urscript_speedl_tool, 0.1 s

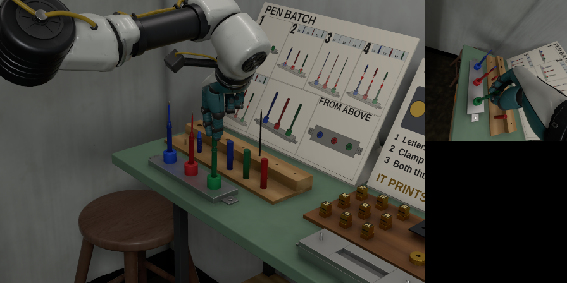R 7 454 1080, -1 100 6, -20 -6 98, 0, tips 15 39 124, 25 55 126, 6 53 125, -10 42 59, -21 41 54. Base. Camera 579, 0 40 92, 100 0 0

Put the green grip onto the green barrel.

speedl(in_tool([0.004, -0.007, -0.005, -0.03, -0.10, 1.37]), a=5)
rq_move(255)
set_thumb([0.000, 0.000, 0.000])
set_index([0.000, 0.000, 0.000])
set_middle([0.000, 0.000, 0.000])
set_ring([0.000, 0.000, 0.000])
set_little([0.000, 0.000, 0.000])
set_base([0.000, 0.000, 0.00])
